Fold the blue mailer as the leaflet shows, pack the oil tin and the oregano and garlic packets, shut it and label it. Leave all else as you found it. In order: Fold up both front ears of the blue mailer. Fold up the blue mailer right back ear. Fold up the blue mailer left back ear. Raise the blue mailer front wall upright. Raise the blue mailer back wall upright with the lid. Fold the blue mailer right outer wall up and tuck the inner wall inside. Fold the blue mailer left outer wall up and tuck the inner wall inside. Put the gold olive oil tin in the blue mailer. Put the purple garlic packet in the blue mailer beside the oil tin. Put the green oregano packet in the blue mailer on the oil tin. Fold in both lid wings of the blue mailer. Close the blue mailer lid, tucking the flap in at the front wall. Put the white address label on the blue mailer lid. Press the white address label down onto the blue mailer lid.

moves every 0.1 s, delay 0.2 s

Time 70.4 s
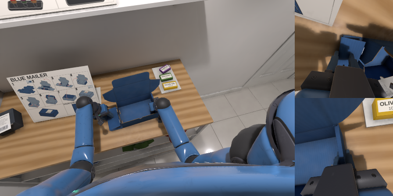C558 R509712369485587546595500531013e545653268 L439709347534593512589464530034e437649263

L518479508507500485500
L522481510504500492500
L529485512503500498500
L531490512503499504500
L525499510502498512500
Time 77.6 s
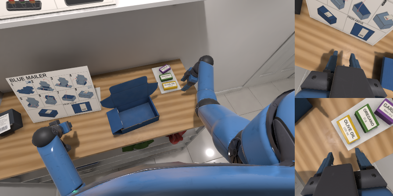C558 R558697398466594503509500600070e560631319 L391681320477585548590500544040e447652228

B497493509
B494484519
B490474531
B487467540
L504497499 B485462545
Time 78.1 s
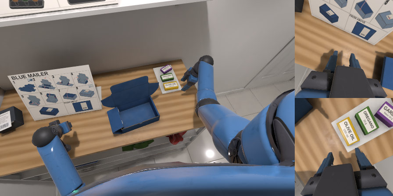C558 R558697398466594503509500600070e561631318 L391682320477585547590499544040e449652227

B484459548
B484459550
B486462548
B488467542
B490473534
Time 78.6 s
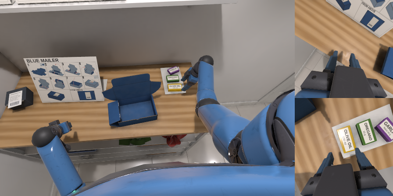C558 R557697398466594503509500600070e559631319 L390681320477585548590500544040e446652228

B492481524
B496490513
hold
hold
hold
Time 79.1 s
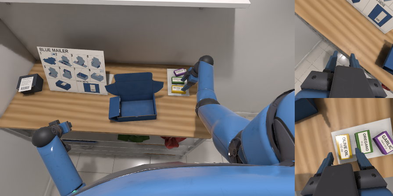C558 R557697398466594503509500600070e558631319 L390681320476585548590500544040e446652228

hold
hold
hold
hold
hold
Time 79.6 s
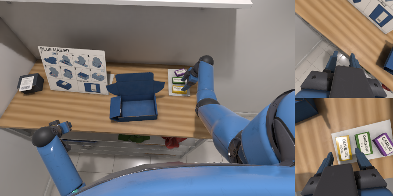C558 R558697398466594503509500600070e560631319 L391681320477585548590500544040e448652227

hold
hold
R496490497500502500464 L510502510498504495492
R492482492501505500500 L522503521495508490500
R481486483502515501500 L532504530493511485500
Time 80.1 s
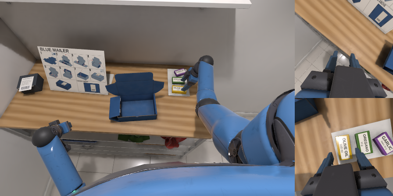C558 R558697398466594503509500600070e560631319 L390681320477585548590500544040e447652228

R469494473502527503500 L538505536492514481500
R461498465503533504500 L542506540491516478500
R457498462503536504500 L545505543490517477500
R456499460503537504500 L547504543490518476500
R457500459504537504500 L547504543490518476500
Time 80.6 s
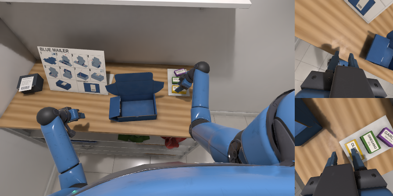C558 R545692387467593519544497590039e552645297 L408684336513592537594477525032e436652246

R459500460504537504500 L545508539491515479500
R461499461504536504500 L541515531493512483500
R464500465504533504500 L532520519496507490500
R467503469503532504500 L521521508
R475517487502523504500 L510515502
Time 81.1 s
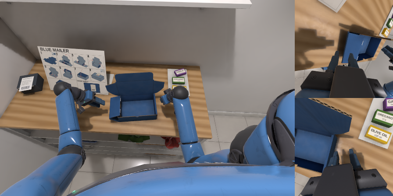C558 R522691365484589543591497541034e547653262 L433689358555583510583444506032e427641276

R484536510501511502500 L503507500
R492539521500504501500
R497531520 L499501501500500499500
R500518512
R501506504 L500499499500500500500
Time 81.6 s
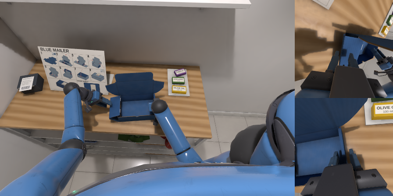C558 R510703363497587550600499507034e547653262 L438695360558581508581442504032e428640280

hold
hold
hold
hold
L500501501
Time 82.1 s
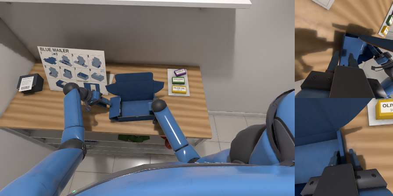C558 R510708366497587550600500507034e546653264 L438695360558581508581441504032e428640280

R500500501
hold
hold
R500504499500500500474 L503503500
R500509499 L507507501
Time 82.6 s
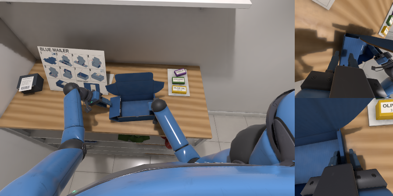C558 R510708366497587550600500507034e546653264 L438696360558581508581441504032e428640279

R500508500 L509508501
R500506501 L509508501
R500508500 L508504501
R500511500 L506499501
R500512499 L506496501
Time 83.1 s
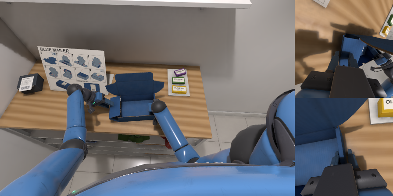C558 R510711366497587550600500507019e546653264 L442699360558581508581441505032e429640280

R501512499 L510495502500500499500
L519493504502500500500
L526493505503499504500
L524500503504498512500
L519508502507496519500
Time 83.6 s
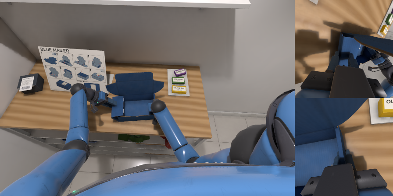C558 R510711367497587550600500507013e545653266 L448697362558581510581441504032e432641279

L512515502511495524500
L504519502514494528500
L502524502515494528500
L501525502516494526490
L496520502515496516468
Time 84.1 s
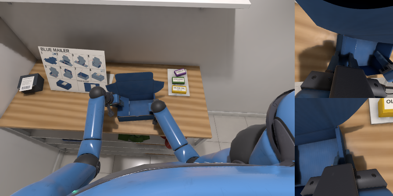C558 R510712367497587550600500507013e545653266 L455700362523593528597475504032e442647267

L492516501512499507500
L494513500506499503500
L497511500501499504500
L497512499498498505500
L497514499498498505500
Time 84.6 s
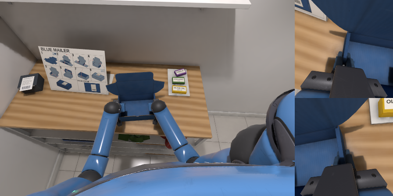C558 R511712367497587550600500507013e546653267 L453707363495586551600501507013e445651255

L497517499
L498521499
L498526499
L498529499
L498525499
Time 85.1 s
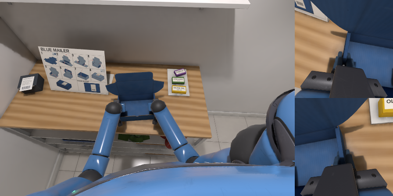C558 R510712368497587550600500507013e545653267 L452707363492585551600505508014e445651256

hold
hold
L496518499498498505500
L495517499498497507510
L495517499498497506504
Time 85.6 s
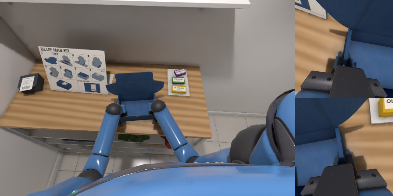C558 R510712368497587550600500507013e545653267 L452710363493586551600504507014e445651256

L495518499
L496521499
L496525499
L496520500
hold
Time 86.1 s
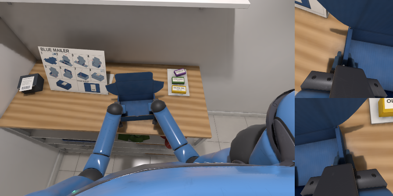C558 R510712367496587550600500507013e545653267 L451712363489587549599507509018e445650257

hold
R501508499500500500513 L499511501502500498508
R501505499500500500519 L502504502503501494514
R501500499 L502498502503501495500
R500494499 L501492501503501497500
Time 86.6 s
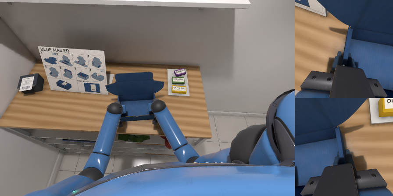C558 R510711367496587550600500507013e545653266 L452712362492588547600505508018e445650257

R501488496 L501487498503500498500
R501486492 L501486493
R500491494 L500491494
R500497498
hold
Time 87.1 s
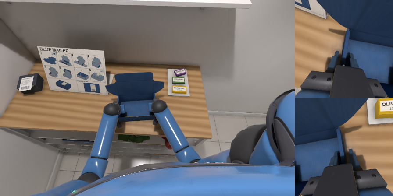C558 R510707364496587550600500507032e546653263 L453706360496586550600500507032e444651251

hold
hold
hold
hold
R501500498 L500500499
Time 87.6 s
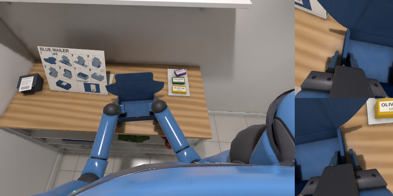C558 R510707363496587550600500507032e547653262 L453706359496586550600500507032e445651250

hold
R500501500
hold
hold
R500489493 L501490493
